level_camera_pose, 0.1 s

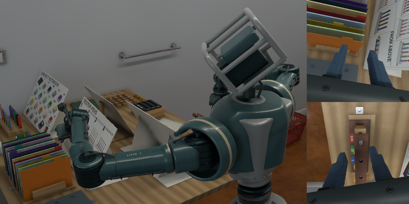R 313 790 1705, 1 100 0, -69 0 -73, 37. L -338 704 1334, -37 70 61, 85 -1 52, 35. Base. Camera 994, 0 38 92, 100 1 0
R578697676501600500431500427037 L416676583463570561585499552035 B500500500

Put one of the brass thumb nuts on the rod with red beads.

R586702667501600499443500418037
